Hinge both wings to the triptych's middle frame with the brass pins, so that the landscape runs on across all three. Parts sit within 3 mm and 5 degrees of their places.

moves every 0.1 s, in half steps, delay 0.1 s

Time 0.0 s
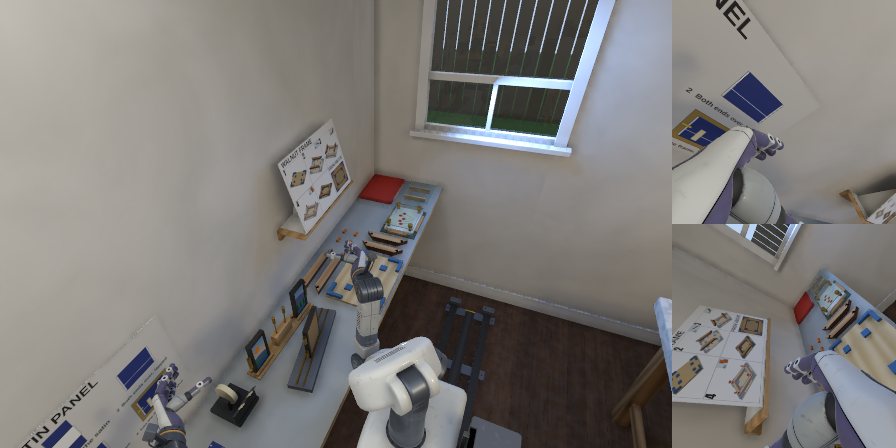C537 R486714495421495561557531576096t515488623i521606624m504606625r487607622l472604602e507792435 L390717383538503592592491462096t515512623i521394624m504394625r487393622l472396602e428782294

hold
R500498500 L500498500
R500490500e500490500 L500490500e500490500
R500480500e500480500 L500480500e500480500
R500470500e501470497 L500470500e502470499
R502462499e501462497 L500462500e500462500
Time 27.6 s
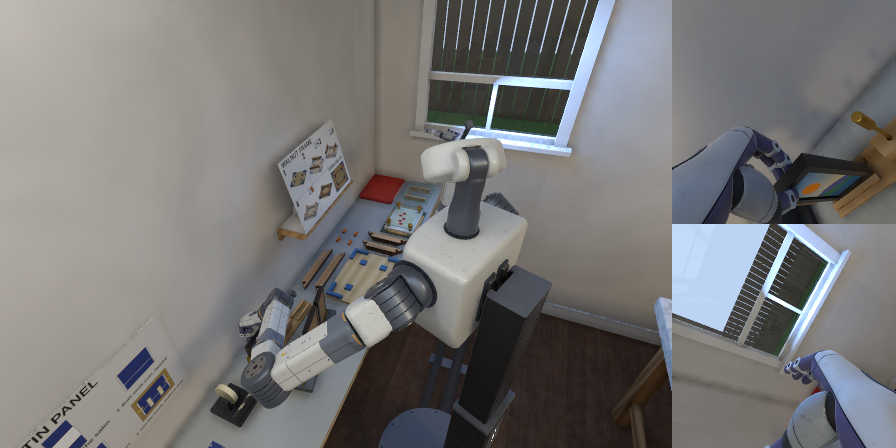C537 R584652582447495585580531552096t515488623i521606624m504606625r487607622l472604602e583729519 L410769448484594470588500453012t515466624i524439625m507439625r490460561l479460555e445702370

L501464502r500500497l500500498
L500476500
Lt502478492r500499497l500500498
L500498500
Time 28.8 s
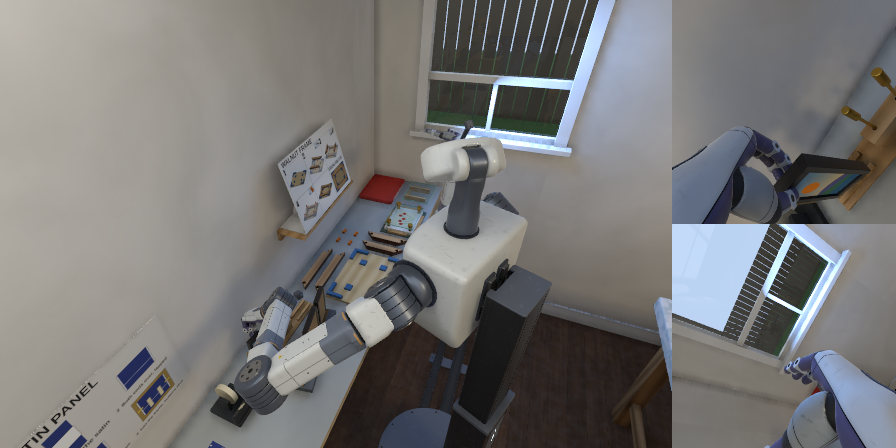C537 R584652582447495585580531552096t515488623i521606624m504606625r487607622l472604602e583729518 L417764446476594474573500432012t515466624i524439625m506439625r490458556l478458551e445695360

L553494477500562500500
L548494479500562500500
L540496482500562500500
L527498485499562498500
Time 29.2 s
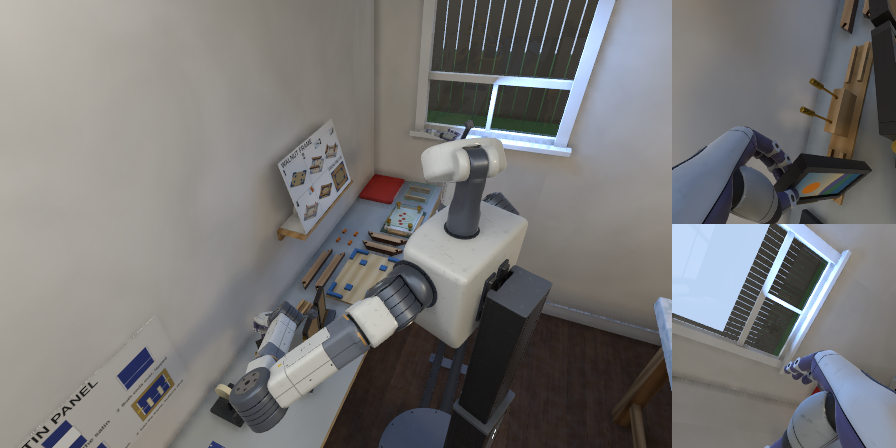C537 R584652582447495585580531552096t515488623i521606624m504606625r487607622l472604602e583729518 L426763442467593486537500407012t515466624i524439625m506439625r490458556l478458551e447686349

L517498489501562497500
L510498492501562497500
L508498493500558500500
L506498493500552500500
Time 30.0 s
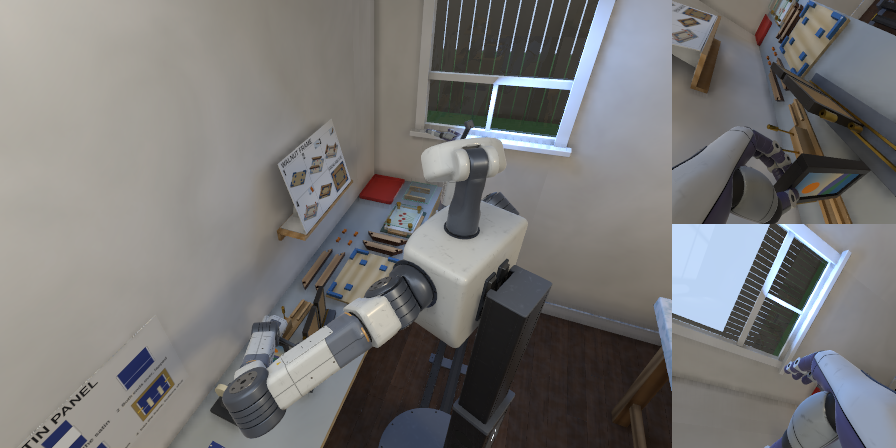C537 R584652582447495585580531552096t515488623i521606624m504606625r487607622l472604602e583729518 L430763439467594512465499406012t515466624i524439625m506439625r490458556l478458551e448675343

L503500497500544500500
L505500496500550500500
L505498496500556500500e491502514
L507496495502560499500
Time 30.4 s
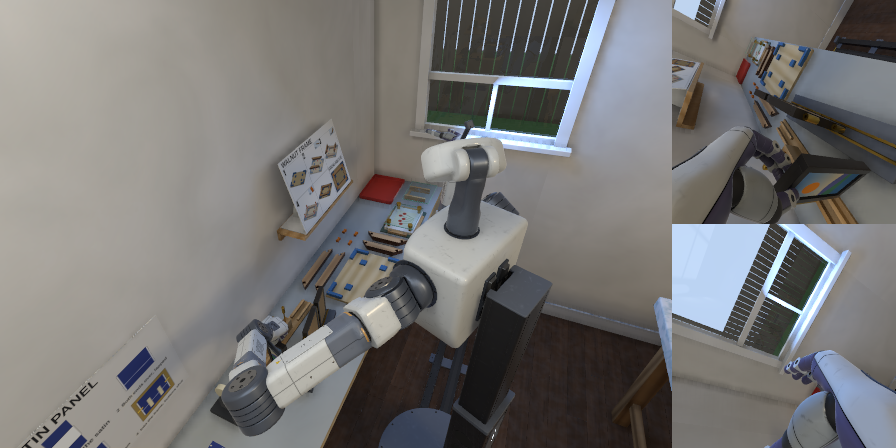C537 R584652582447495585580531552096t515488623i521606624m504606625r487607622l472604602e583729519 L431763438472594522436499423012t515466624i524439625m506439625r490458556l478458551e447675344

L505496496502562499500
L509500495500564500500
L507500495500562500500
L509500495500562500500
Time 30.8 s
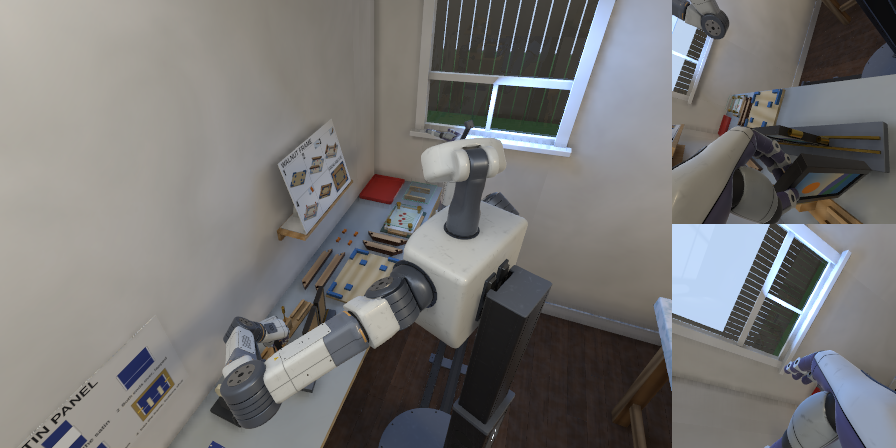C537 R584652582447495585580531552096t515488623i521606624m504606625r487607622l472604602e583729519 L433762438484593532409499458012t515466624i524439625m506439625r490458556l478458551e444678350

L516500492498560501500
L535502486499560503500
L553502482498558501500
L564504482500554500500
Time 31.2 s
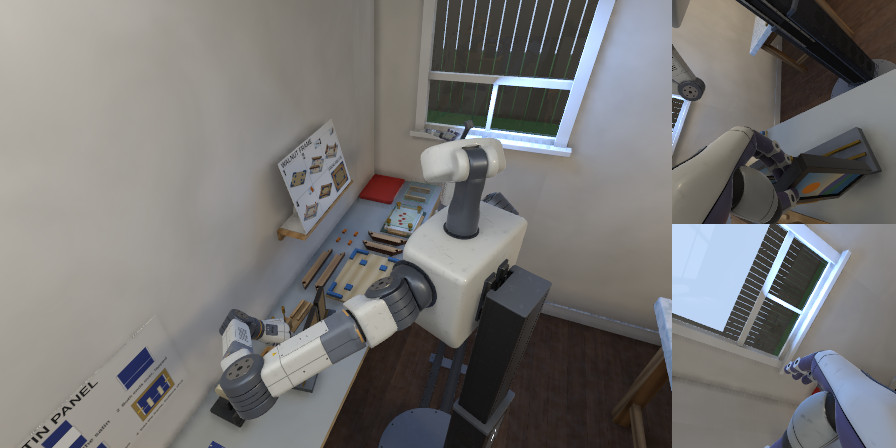C537 R584652582447495585580531552096t515488623i521606624m504606625r487607622l472604602e583729519 L440763435499593536400499500012t515466624i524439625m506439625r490458556l478458551e442681355

L558506484500546500500
L542514488500532500500
L521516494500518500500
L507512497
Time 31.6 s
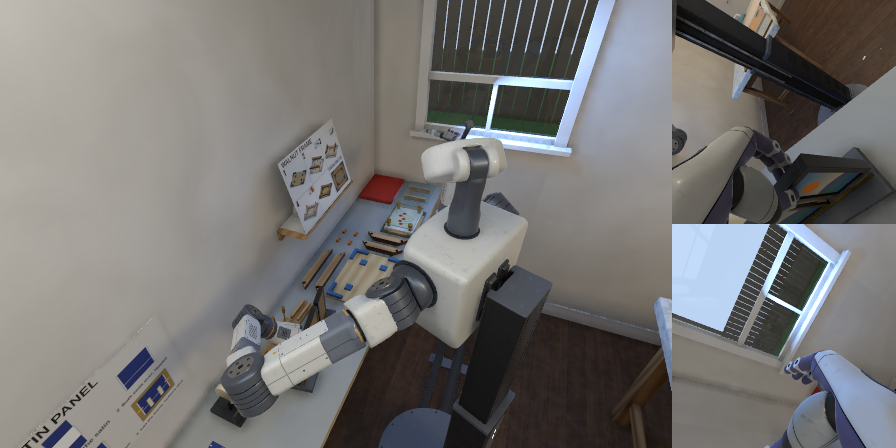C537 R585652582447495585580531552096t515488623i521606624m504606625r487607622l472604602e583729519 L449765433507593536403498525012t515466624i524439625m506439625r490458556l478458551e442683356

L502504499
hold
hold
hold
L500502500501500502500
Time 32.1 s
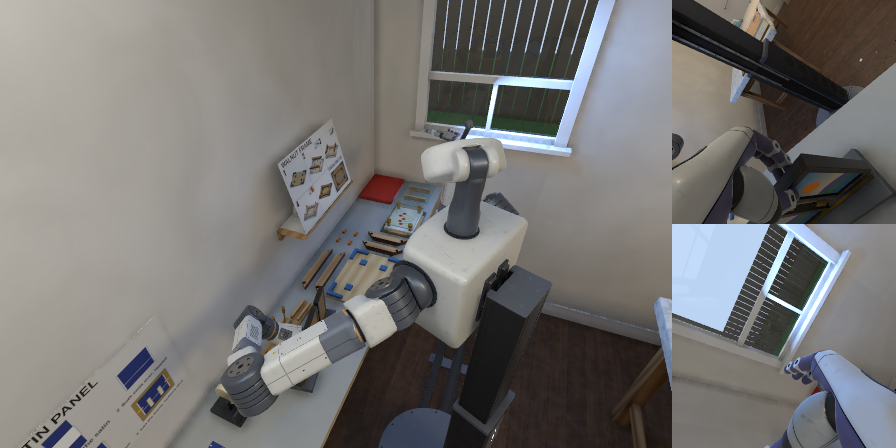C537 R585652582447495585580531552096t515488623i521606624m504606625r487607622l472604602e583729519 L449766433507593536403498525012t515466624i524439625m506439625r490458556l478458551e442683356

L501506502501500504500e498494501
L501508502
L501508502
L502508499
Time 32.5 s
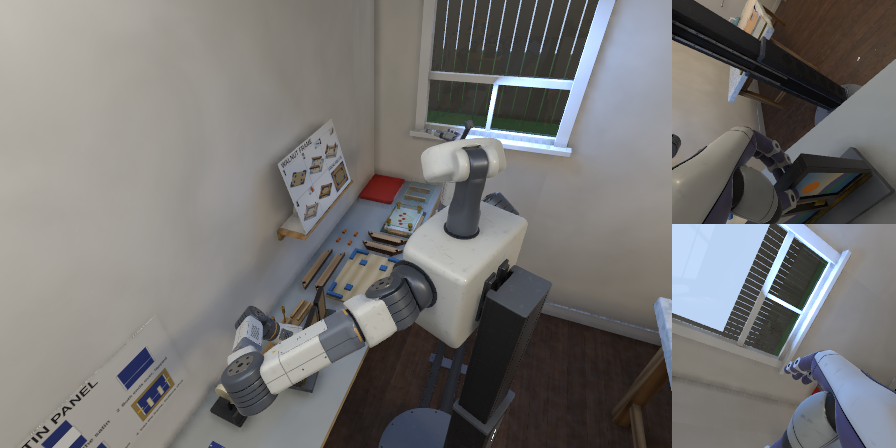C537 R584652582447495585580531552096t515488623i521606624m504606625r487607622l472604602e583729519 L449767433506593536403496525012t515466624i524439625m506439625r490458556l478458551e442683357

L500500500
Lt504478492r500499500
hold
hold
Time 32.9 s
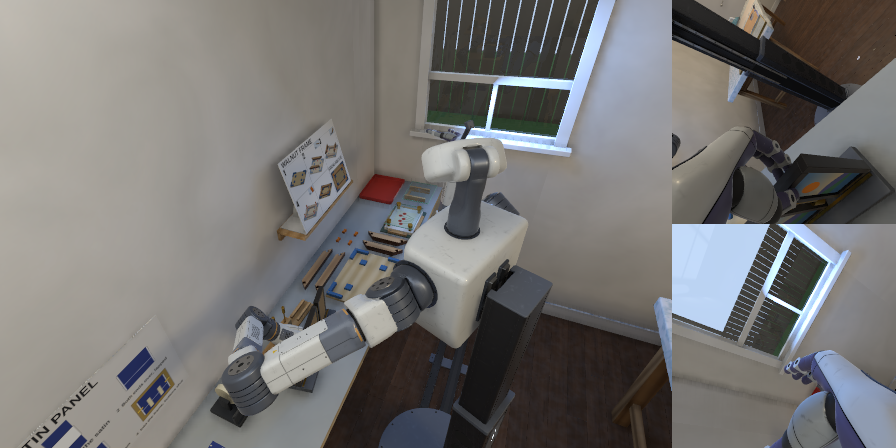C537 R584652582447495585580531552096t515488623i521606624m504606625r487607622l472604602e583729519 L449767433506593536403496525012t516467624i524439625m506439624r490457556l478458551e442683357

hold
L502498499
hold
L501494497
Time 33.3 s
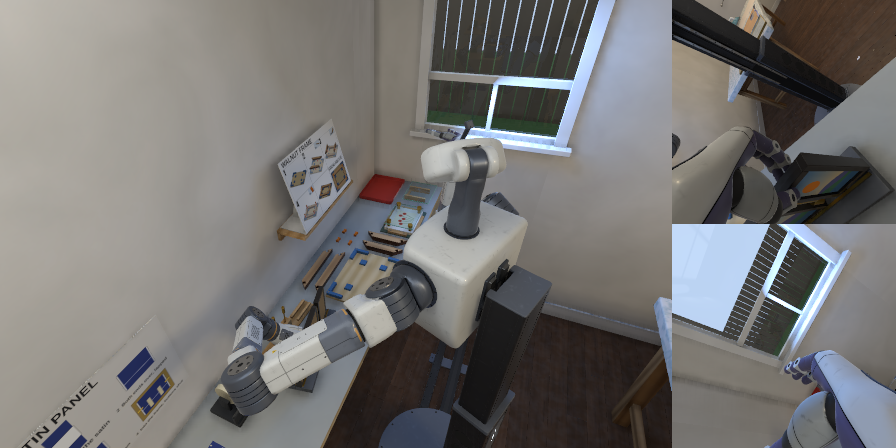C537 R585652582447495585580531552096t515488623i521606624m504606625r487607622l472604602e583729519 L449767433506593536403496525012t516467624i524439625m506439624r490457556l478458551e442683357

L501490497503502501500
L501488497t501478491m499510496
hold
L500498500
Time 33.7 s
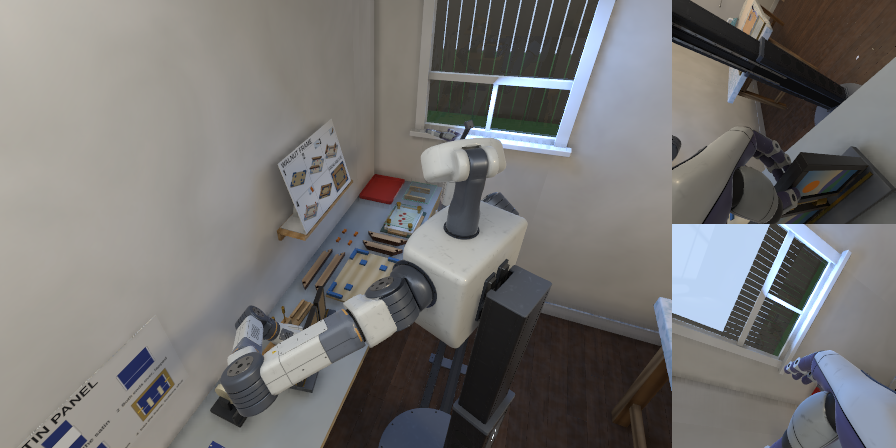C537 R584652582447495585580531552096t515488623i521606624m504606625r487607622l472604602e583729519 L450766433506593537404496526012t516466624i524439625m506440625r490457556l478458551e442682356

hold
hold
L500500500500502500500
L500500500503504501500
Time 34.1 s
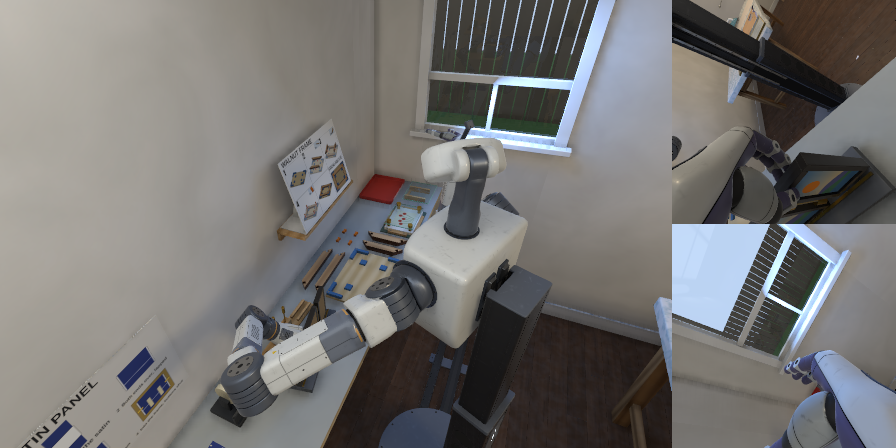C537 R584652582447495585580531552096t515488623i521606624m504606625r487607622l472604602e583729519 L449766433506593537404496526012t516466624i523439625m506439625r490457556l478458551e442682356

L500502500503506501500
L500506500
L500510500
L500510500
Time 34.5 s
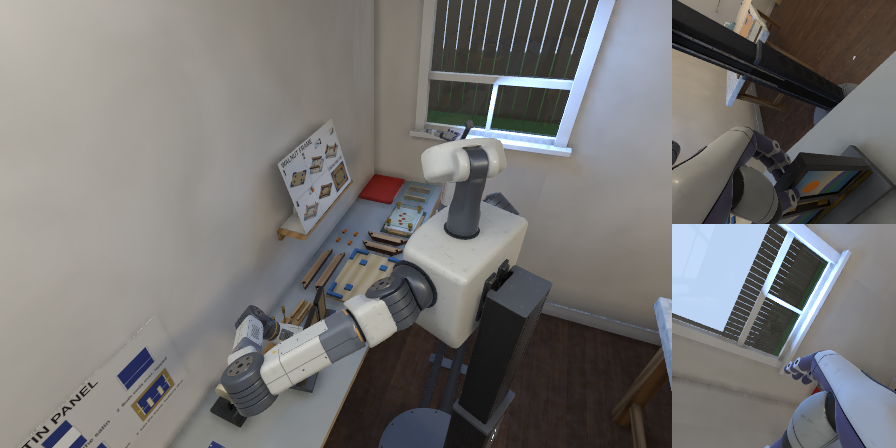C537 R585652582447495585580531552096t515488623i521606624m504606625r487607622l472604602e583729519 L450767433507592538404495529012t516466624i523439625m506439625r490457556l478458551e442683357

L501508502
L501504502501500502500
L500502500
hold
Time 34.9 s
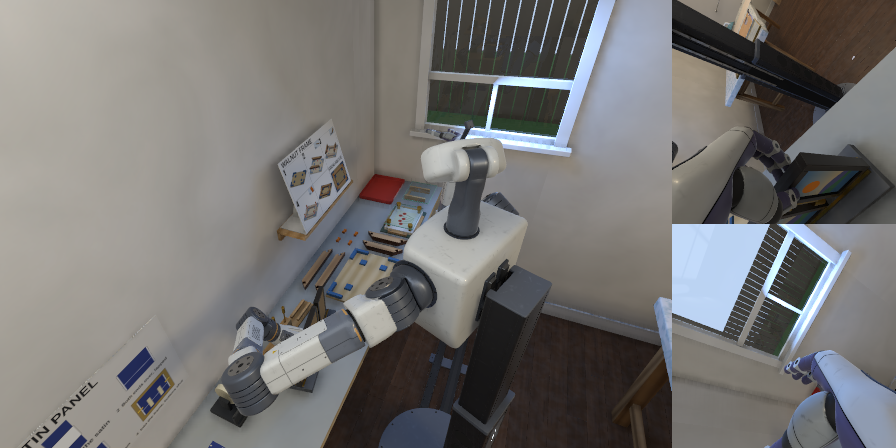C537 R584652582447495585580531552096t515488623i521606624m504606625r487607622l472604602e583729519 L450768433506592538404494529012t516466624i523439625m506439625r490457556l478458551e442683357

Lt500478492
hold
L501498502
L502500506
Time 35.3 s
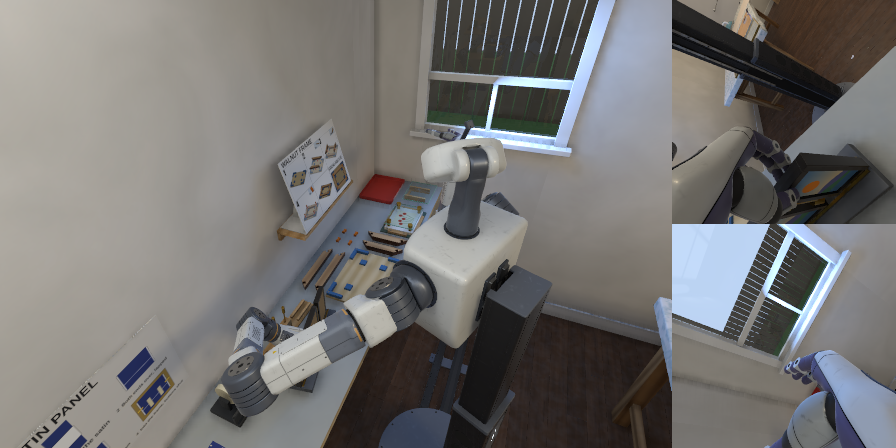C537 R584652582447495585580531552096t515488623i521606624m504606625r487607622l472604602e583729519 L449768433506592538404494529012t516467624i523439625m506440625r490457556l478458551e442683357

L501500508502500499500
L500500506508500499500
L500500504516500496500
L501500504519500495500
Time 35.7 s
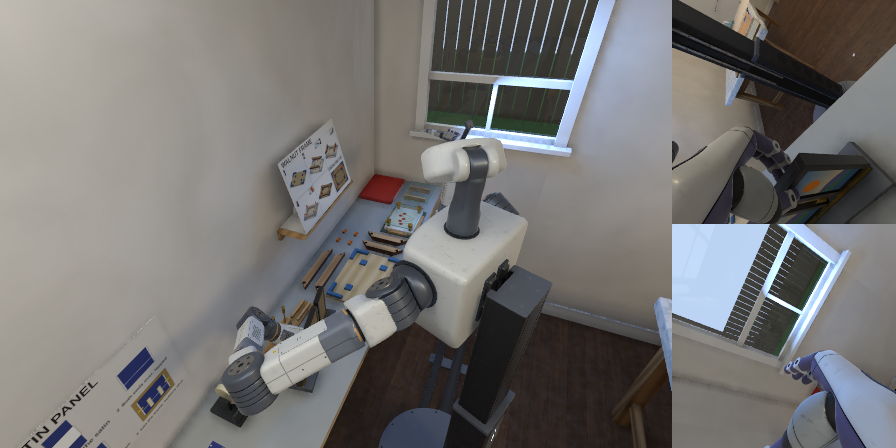C537 R584652582447495585580531552096t515488623i521606624m504606625r487607622l472604602e583729519 L450768434507591542404494529012t516467624i523439625m506439625r490457556l478458551e442684356

L502500506516500496500
L502500510510500498500
L502502512
hold
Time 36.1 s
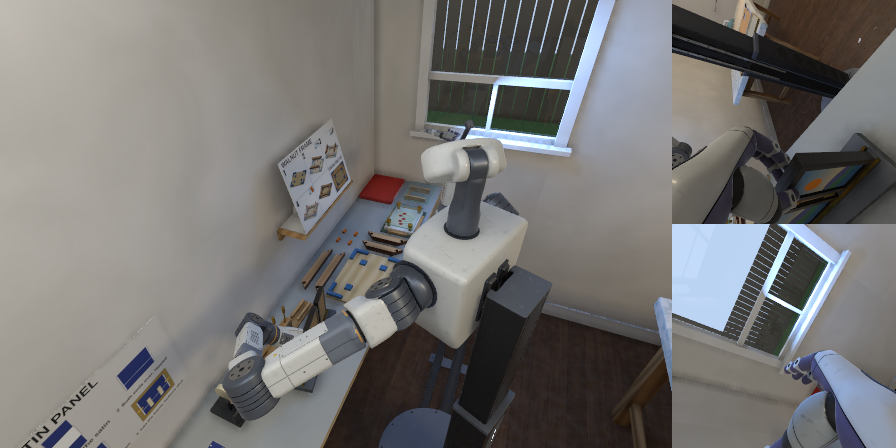C537 R584651582447495585580531552096t515488623i521606624m504606625r487607622l472604602e583729519 L450768436509586550404494528012t516466624i523439625m506439625r490457556l478458551e443684356

L501500504
Lt500479492m500509496
L500500500t500490497i499505498m500505498
Lt500501500i500499500m500499500
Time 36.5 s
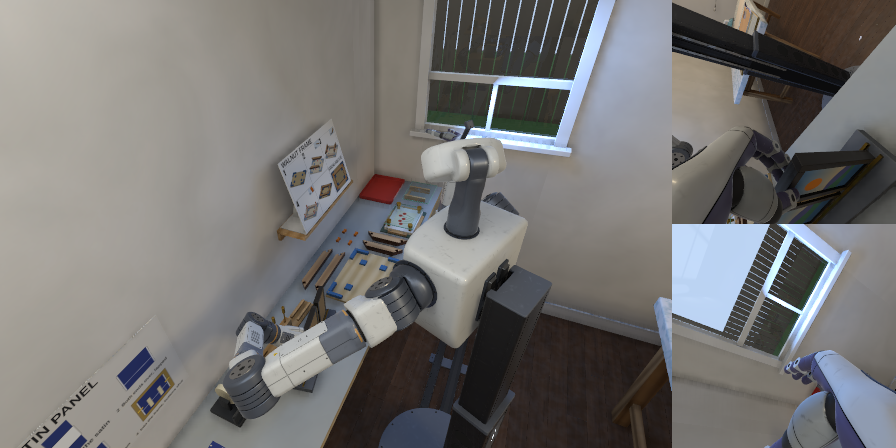C537 R584652582447495585580531552096t515488623i521606624m504606625r487607622l472604602e583729519 L450769437509586550404494528012t516467624i523439625m506439625r490457556l478458551e443684356

Lt500502500i500498500m500498500
Lt500504500i500496500m500496500
Lt500507500i500493500m500493500r500501502l500501502
Lm500495500r500503504l500501503
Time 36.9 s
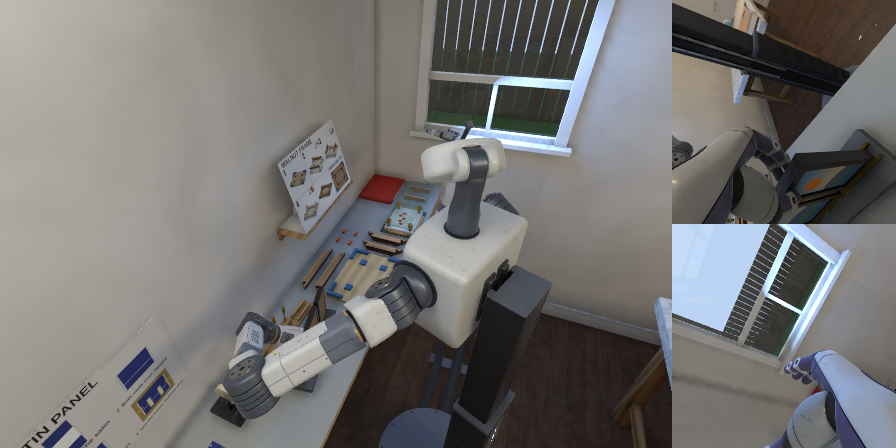C537 R584652582447495585580531552096t515488623i521606624m504606625r487607622l472604602e583729519 L450769437509586550404494528019t516470624i523436625m506436625r490457556l478458551e443684356

Lt499504500i500497500r500502506l501503504
Lr500501504l501501505
hold
Lr500500502l500500503
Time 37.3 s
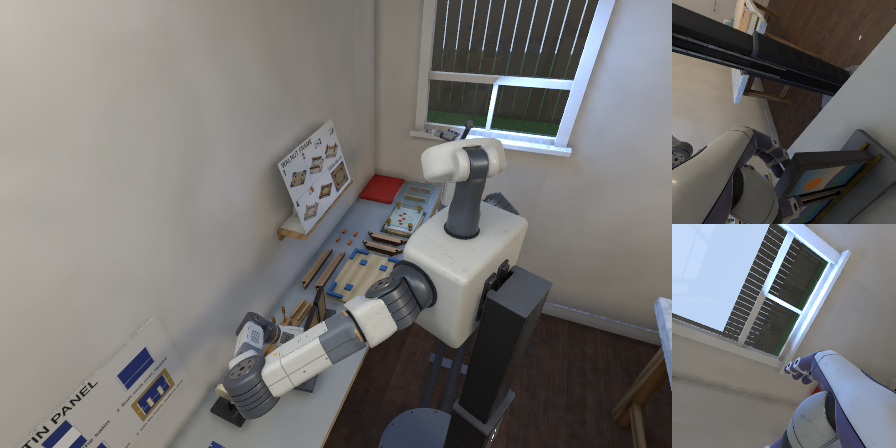C537 R584652582447495585580531552096t515488623i521606624m504606625r487607622l472604602e583729519 L450769437509586550404494528028t515475624i523432625m506432625r490459562l479461556e443684356

Lr500500502
Lr500500502l500500502
Lr500500502
L500498500t500507500i500492500m500492500r500500502
L500488500t500515500i500484500m500484500
L500474500m500485500r500500501
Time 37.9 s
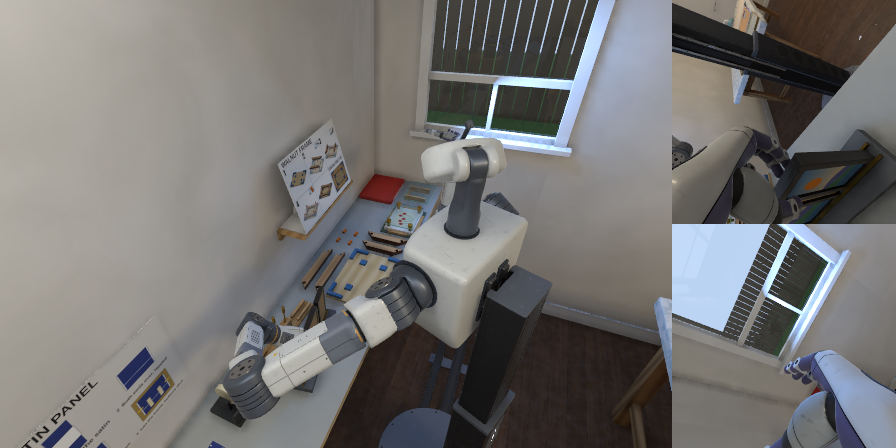C537 R584652582447495585580531552096t515488623i521606624m504606625r487607622l472604602e583729519 L450768437509586550404494528036t515478624i523428625m506428625r490460565l478460559e443684356

L500458500
L500450500t500504500
L501456502
L500470500
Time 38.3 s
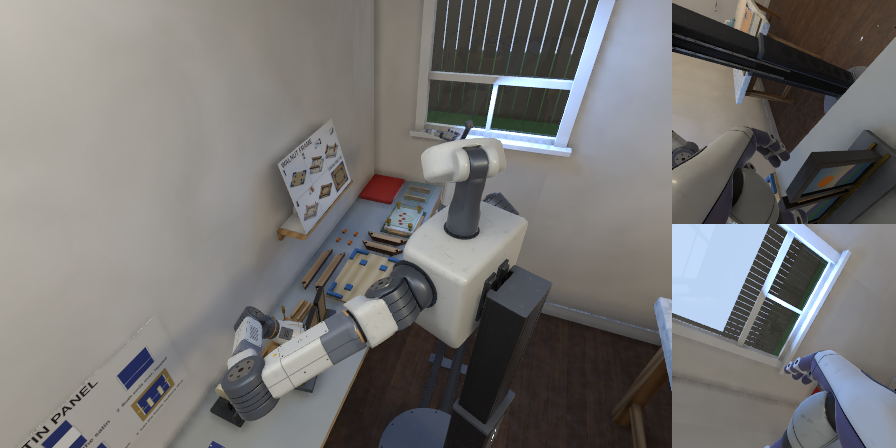C537 R585652582447495585580531552096t515488623i521606624m504606625r487607622l472604602e583729519 L450760437509586550404493528060t515490624i523416625m506416625r490460566l478460559e443681353

L500486500
L500496500
hold
hold
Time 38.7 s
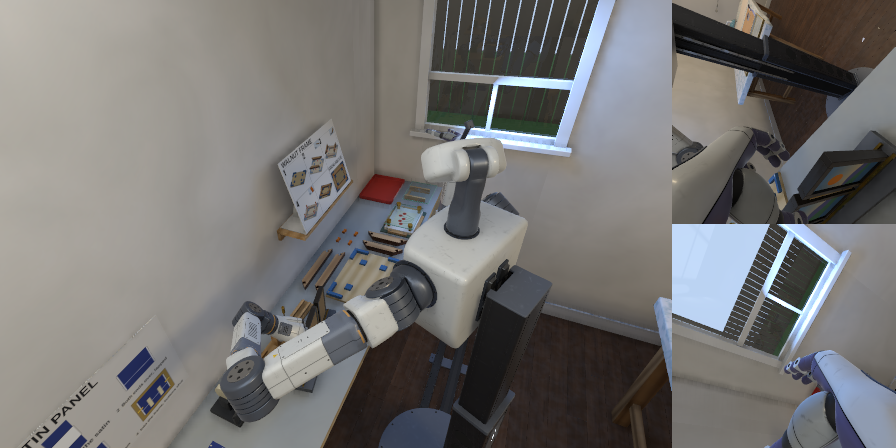C537 R584652582447495585580531552096t515488623i521606624m504606625r487607622l472604602e583729519 L450757437509586550404494528060t515491624i523416625m506416625r490460566l478460559e443680352

L500500500
Lt500501500i500498501m500501500
Lt500506500i498493501m499513496
Lt500513500i495486500m499530480
Lt500518499i494483498m500535462
Lt501516498i494486497m501526460
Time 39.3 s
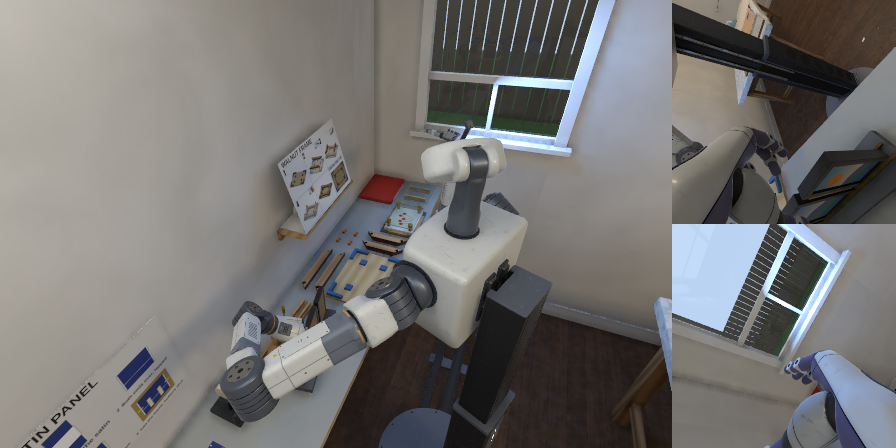C537 R584652582447495585580531552096t515488623i521606624m504606625r487607622l472604602e583729519 L450757437509586550404494528065t515503625i519402625m505445605r490460566l478460559e443680352

Lt500509498
Li498497499
Lt500501500i499499500m500501493
hold
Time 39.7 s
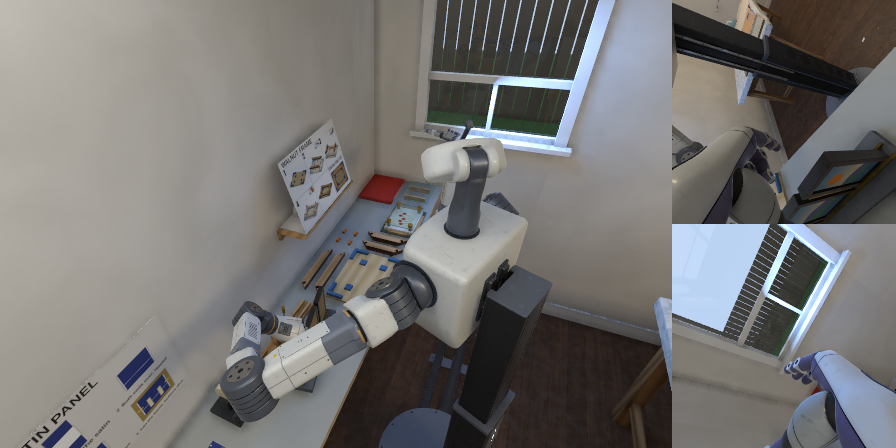C537 R584652582447495585580531552096t515488623i521606624m504606625r487607622l472604602e583729519 L450757437509586550404494528072t515512623i515394623m506456578r490460566l478460559e443680352

Lt500492502i499508502
L497500497500490500500t500483501i500519502
L495498493500476500500t500487501
L492498486500456500500t500489500i500513500
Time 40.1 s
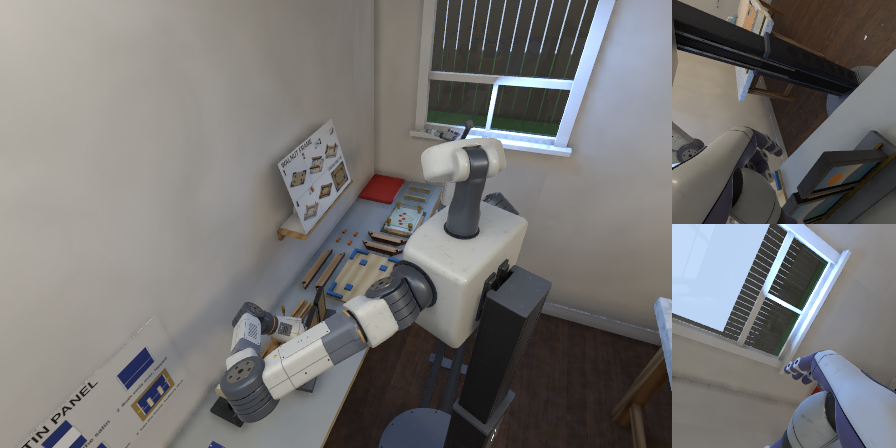C537 R584652582447495585580531552096t515488623i521606624m504606625r487607622l472604602e583729519 L450757437505586550402494521050t515498625i515410625m506457575r490460566l478460559e444679350

L489496483501440497500t500489500i500512500
L486496480501428497500t500487500i500512500
L484496481501424497500t500489500i500512500
L484496481499422498500t500490500i500511500
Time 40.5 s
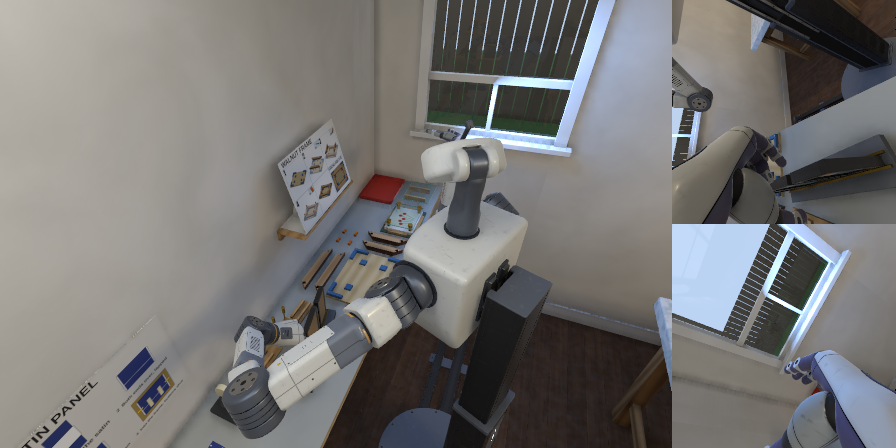C537 R584651582447495585580531552096t515488623i521606624m504606625r487607622l472604602e583729519 L446756433483586547404495474030t515486625i515424625m506457575r490460566l478460559e450672339

L484496481499420498500t500491500i500505500
L485496482502430499500t500491500i500505500
L485496484502442499500t501497499i501507499m500500499
L486498486500452500500t500498500i500502500m500500499
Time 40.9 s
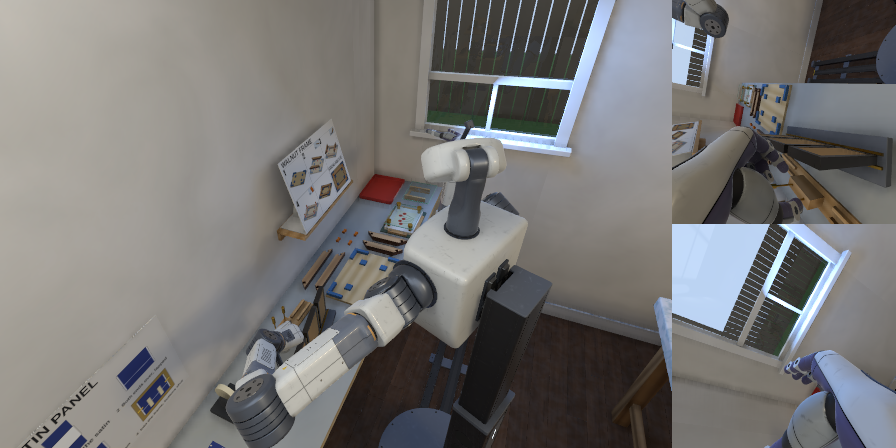C537 R585652582447495585580531552096t515488623i521606624m504606625r487607622l472604602e583729519 L442756428462587532431496428016t515476624i516433625m506457574r490460566l478460559e455665333

L487498490500458500500t500494499i500506499
L490498491502466499500t501486497i501511497m500500497r500500497l501500498
L491498493502470499500t500499500i500498500m500500501r500500501l500501500
L490500491500472500500i499494501r500500501
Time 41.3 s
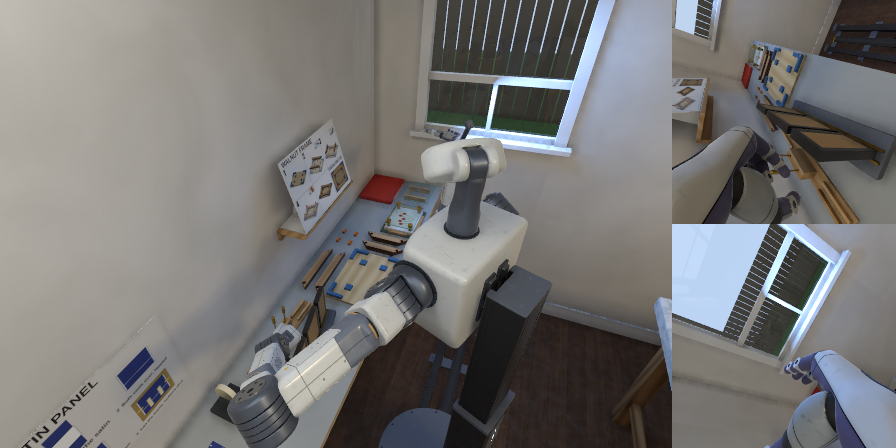C537 R584652582447495585580531552096t515488623i521606624m504606625r487607622l472604602e583729519 L439755426456587523448496415004t516467623i516440624m506457572r490460564l479461558e456663331

L493498492500474500500
L490498491500472500500
L485500489500468500500
L479500485500460500500t500501500
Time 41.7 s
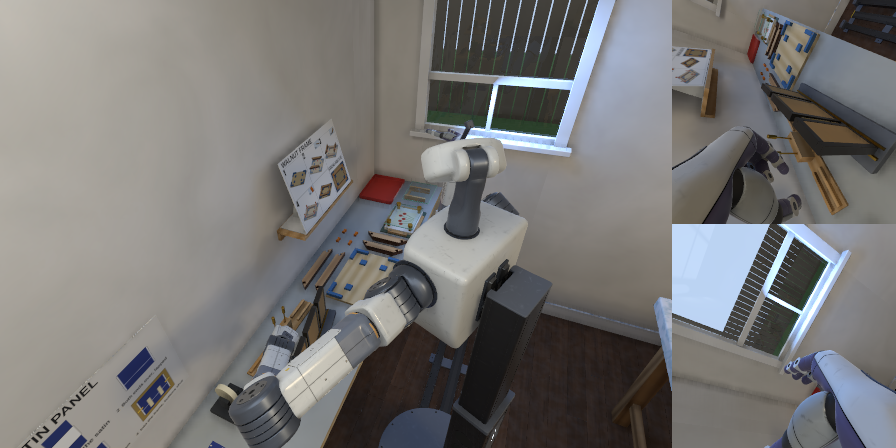C537 R584652582447495585580531552096t515488623i521606624m504606625r487607622l472604602e583729519 L437755424452587514466496406015t515474624i515432625m506457575r490460566l478461559e457663330

L478498481502456499500
L474498478502452499500
L464498469502440499500
L455500462502428499500
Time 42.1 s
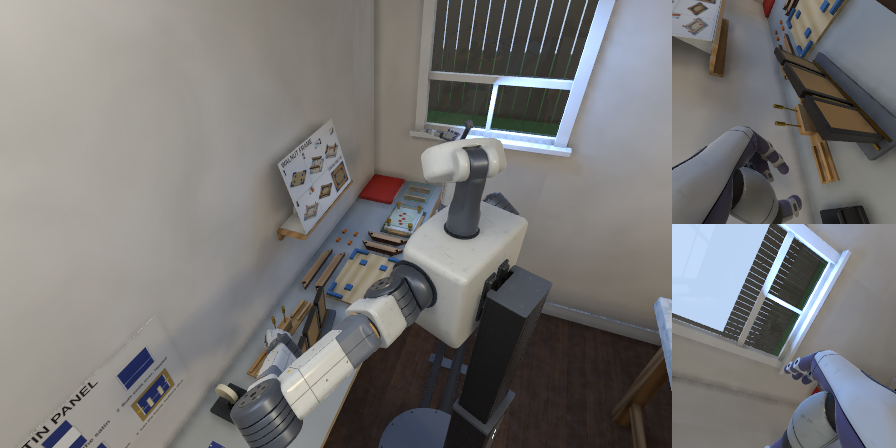C537 R585652582447495585580531552096t515488623i521606624m504606625r487607622l472604602e583729519 L432755418451587498500497400015t515475624i515432625m506457575r490460566l478461559e458663329

L449500458503420501500
L447500458502420499500
L447500456502420499500
L446500455500420500500
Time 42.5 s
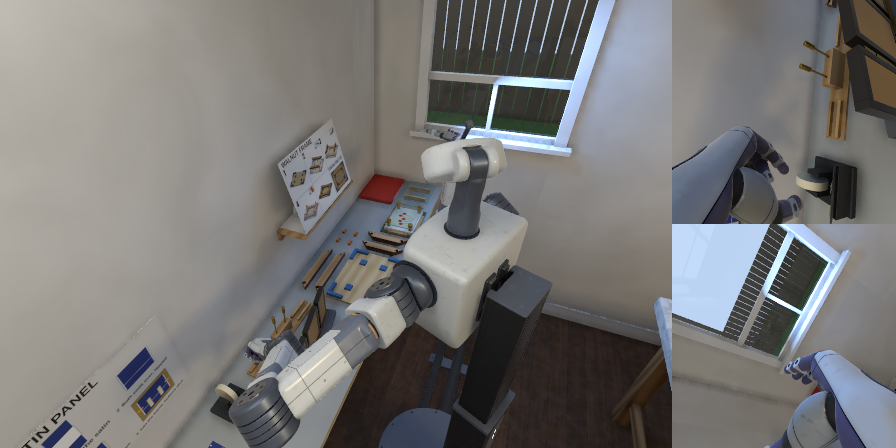C537 R584652582447495585580531552096t515488623i521606624m504606625r487607622l472604602e583729519 L421755409459588474553499415015t515475624i515432625m506457575r490460566l478461559e456665332

L439502449500420500500
L432500441500424500500
L424500431500438500500
L422500425500452500500
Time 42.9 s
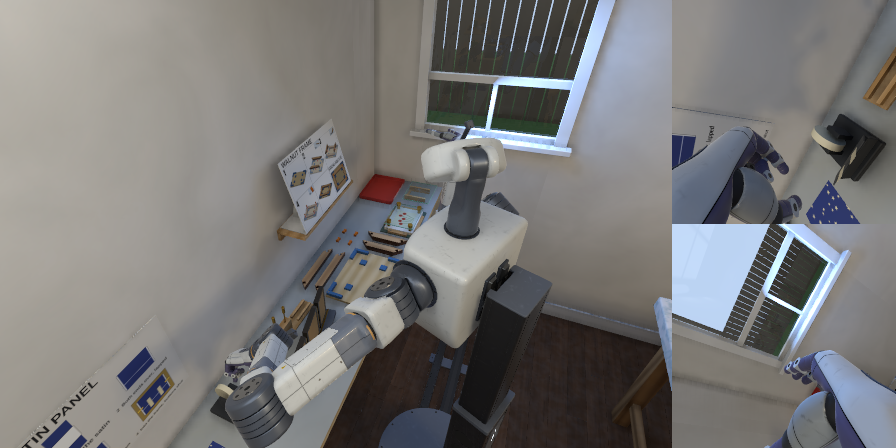C537 R584652582447495585580531552096t515488623i521606624m504606625r487607622l472604602e583729519 L408755396477588458588500452015t515475624i515432625m506457575r490460566l478461559e453667335

L424500427500462500500
L434500436500470500500
L448500449498478501500
L466500468498486501500
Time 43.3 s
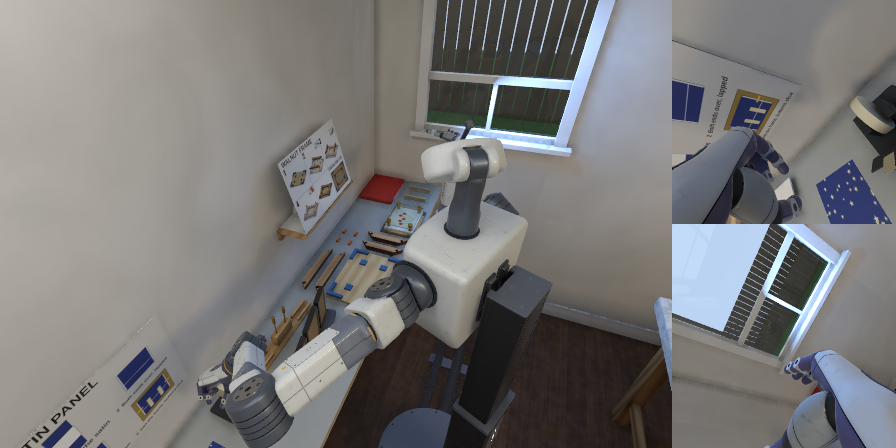C537 R584652582447495585580531552096t515488623i521606624m504606625r487607622l472604602e583729519 L395755383488588454596500473015t515475624i515432625m506457575r490460566l478461559e453667334

L484500487500492500500
hold
L500500500
hold
hold
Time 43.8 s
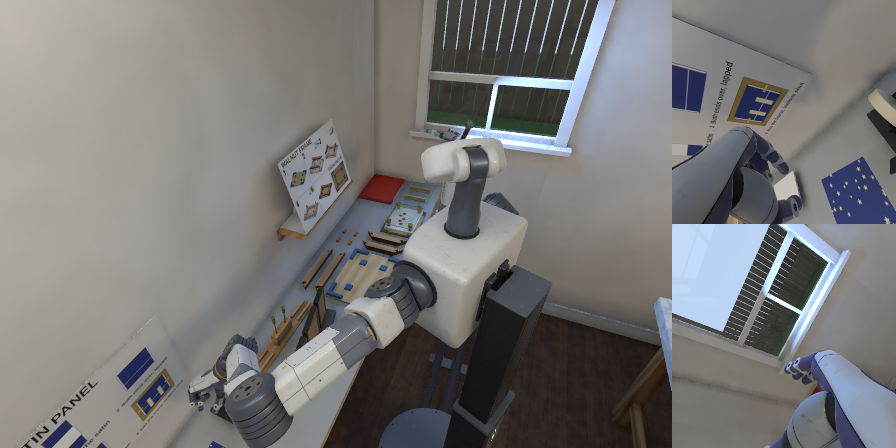C537 R585652582447495585580531552096t515488623i521606624m504606625r487607622l472604602e583729519 L393755381489588454597500477015t515475624i515432625m506457575r490460566l478461559e453667335

B501498500
B503491500
B506482500
B510473500
B514465500
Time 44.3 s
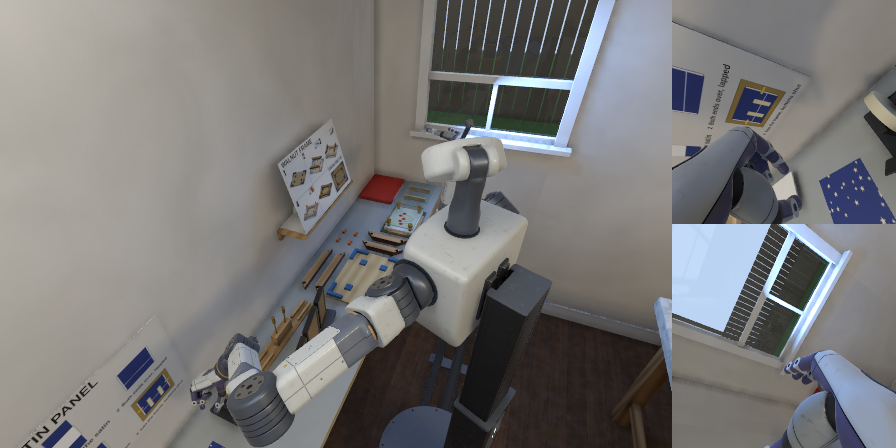C537 R587651587447495585580530552096t515488623i521606624m504606625r487607622l472604602e587729525 L395756386489588454597500477015t515475624i515432625m506457575r490460566l478461559e456667341

B516458500
B518452500
B520446500
B522441501
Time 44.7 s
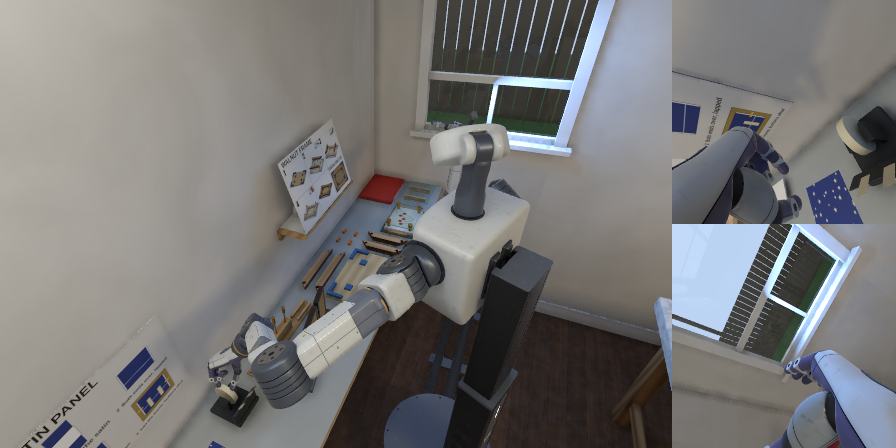C537 R595652604447495585580531552096t515488623i521606624m504606625r487607622l472604602e596729544 L403755404489588454597500477015t515475624i515432625m506457575r490460566l478461559e465667360

B524437501
B525435500
B526433500
B525434500
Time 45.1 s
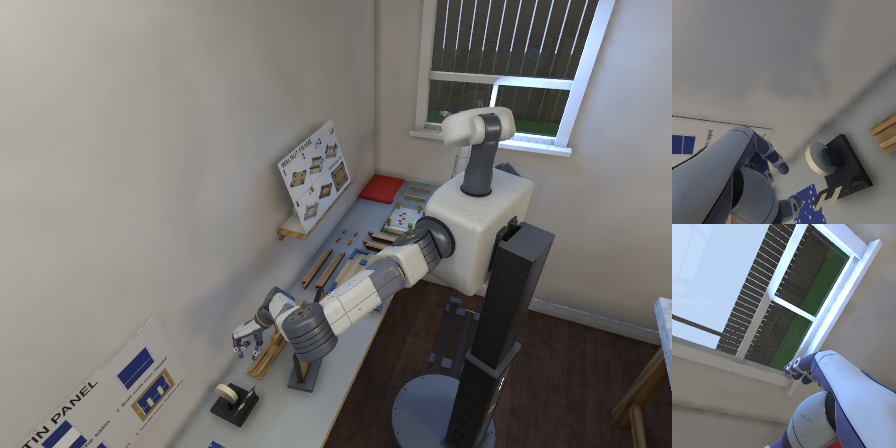C537 R608652631447495585580531552096t515488623i521606624m504606625r487607622l472604602e608729571 L416755430489588453597500477015t515475624i515432625m506457575r490460566l478461559e478667386

B524434500
B523438500
B522442500
B521446500
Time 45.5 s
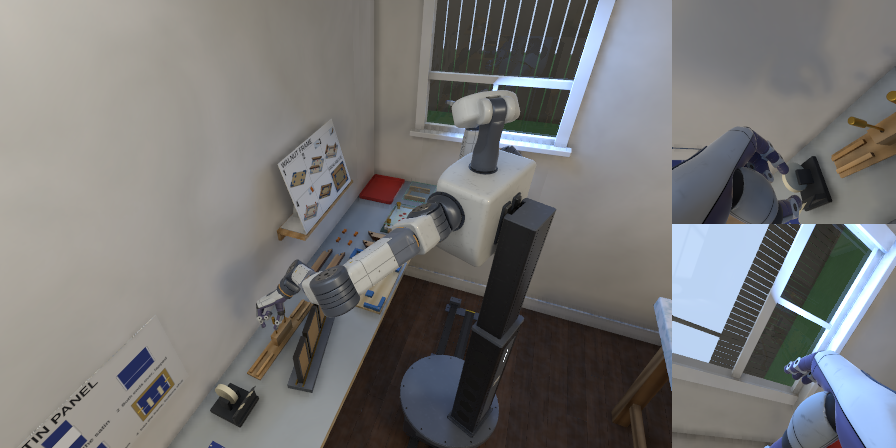C537 R621652657447495585580531552096t515488623i521606624m504606625r487607622l472604602e621729597 L429755456489588453597500477015t515475624i515432625m506457575r490460566l478461559e491667412

B519451500
B516458500
B513465500
B509474501
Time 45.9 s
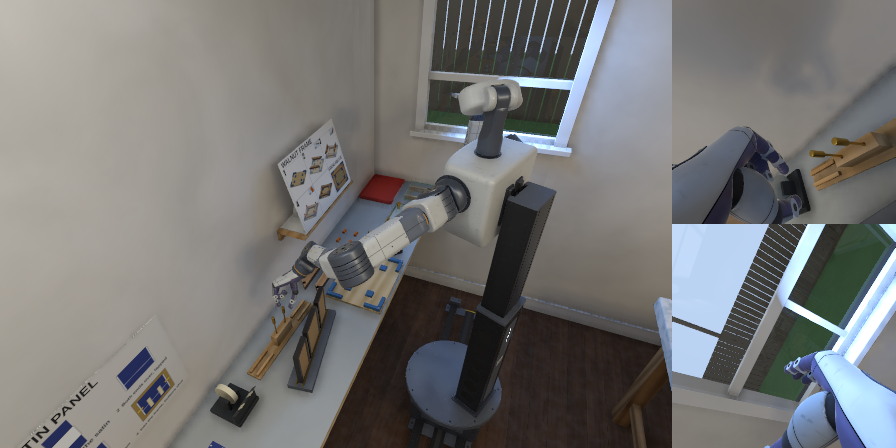C537 R631652679447496585580531552096t515488623i521606624m504606625r487607622l472604602e629729615 L439755478489588453597500477015t515475624i515432625m506457575r490460566l478461559e499667430

B507483501
B504491500
hold
hold
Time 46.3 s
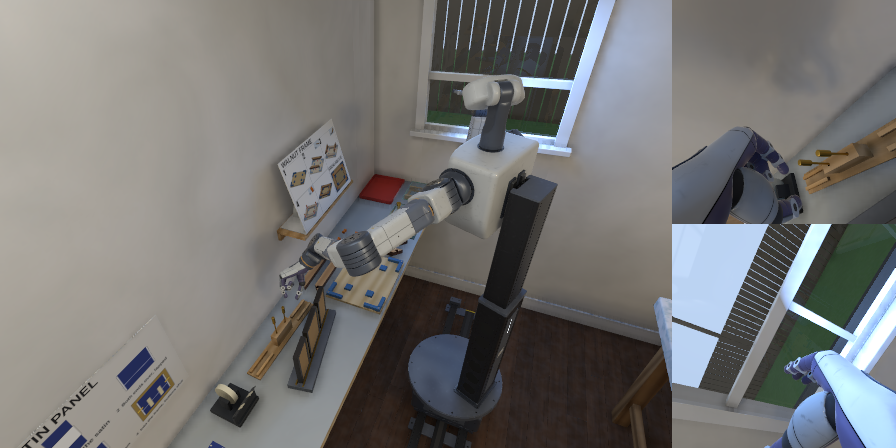C537 R633652683447495585580531552096t515488623i521606624m504606625r487607622l472604602e632729619 L441755482489588453597500477015t515475624i515432625m506457575r490460566l478461559e502667435

hold
hold
hold
hold
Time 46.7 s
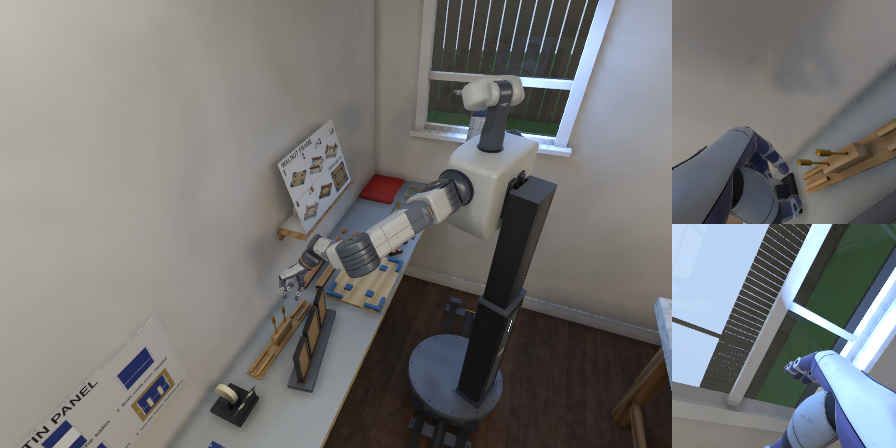C537 R633651682447495585580531552096t515488623i521606624m504606625r487607622l472604602e632729619 L441755481489588454597500477015t515475624i515432625m506457575r490460566l478461559e502667435

hold
hold
L497502499
L491512504
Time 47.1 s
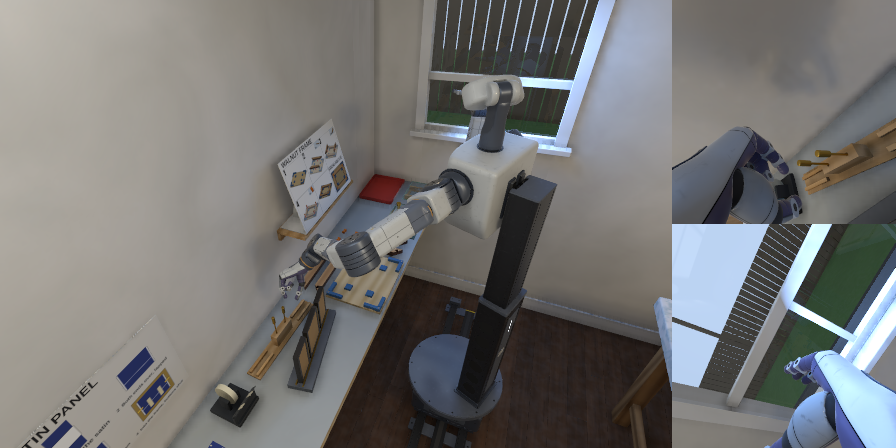C537 R632652683447495585580531552096t515488623i521606624m504606625r487607622l472604602e632729619 L441755481489588453597500477015t515475624i515432625m506457575r490460566l478461559e502667435

L478528511
L463548515
L453558518
L457550517
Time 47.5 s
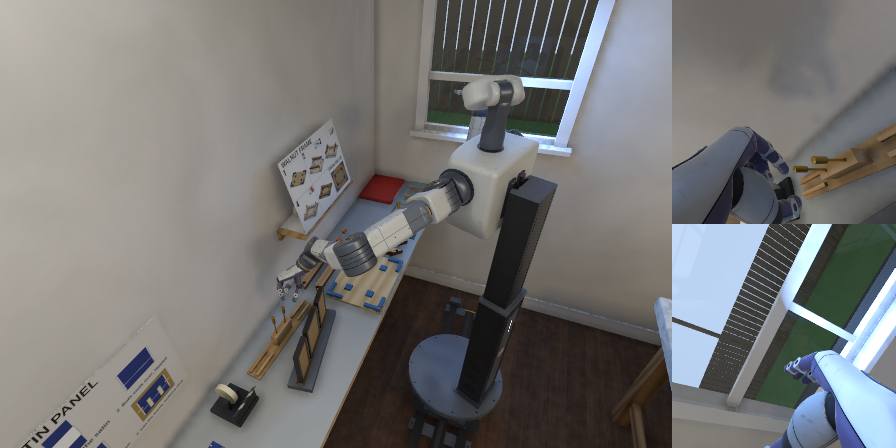C537 R633652683447495585580531552096t515488623i521606624m504606625r487607622l472604602e632729619 L436762483490588453597499477015t515475624i515432625m506457575r490460566l478461559e497672441

L470536512
L487516505
L496504501
hold
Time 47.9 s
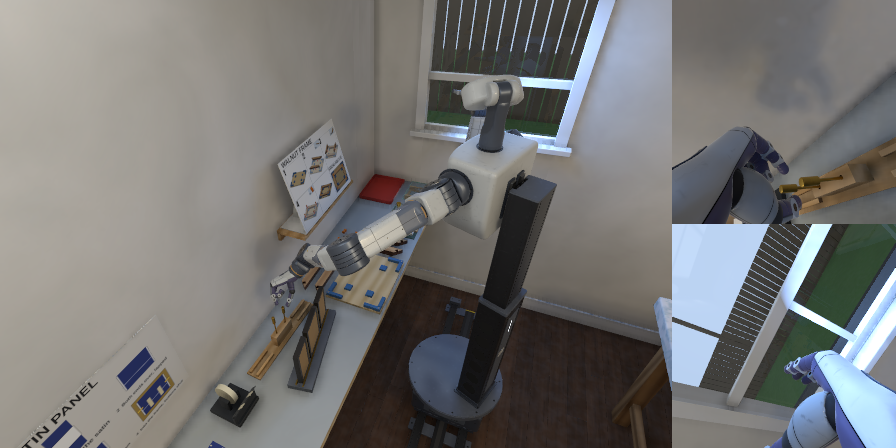C537 R632652683447495585580531552096t515488623i521606624m504606625r487607622l472604602e632729619 L431768486490588453597499477015t515475624i515432625m506457575r490460566l478461559e495676445

hold
hold
L500514500
L500526500t500496500i500504500
